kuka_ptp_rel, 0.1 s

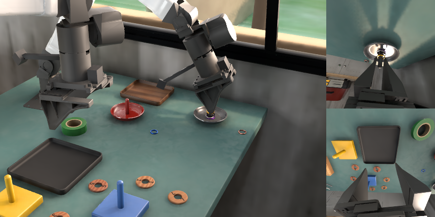R joints 50 29 67 85 93 47, 276 -6 128, 4 -5 -100, -5 100 -5, 75. L joints -1 27 93 30 90 0, 527 310 33, 50 1 -87, -2 100 0, 20. Camera 699 -675 563, -26 84 -48, 95 30 2

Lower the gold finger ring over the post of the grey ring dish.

L: PTP_REL {A1 0.00, A2 0.22, A3 0.15, A4 -0.39, A5 0.00, A6 0.00}
L: GRIP(16.9)
